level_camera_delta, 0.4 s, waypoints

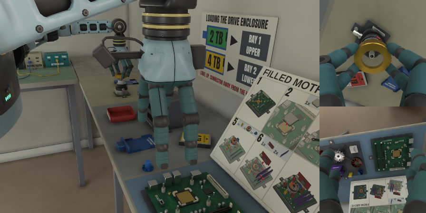R 8 175 335, 0 100 0, -25 0 97, 112, tips 19 -66 131, 19 66 131, -19 66 131, -19 -66 131. L -183 326 1214, 0 100 0, -83 0 56, 40, tips 20 27 130, 19 -29 131, -19 -28 131, -19 28 131. Base. Camera 1248, 1 38 93, 100 -2 0

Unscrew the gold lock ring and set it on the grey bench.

R500500500t500500500i500500500m500500500r500500500 L441478532500524500485t499473490i502542479m502542479r502458479 B500500500
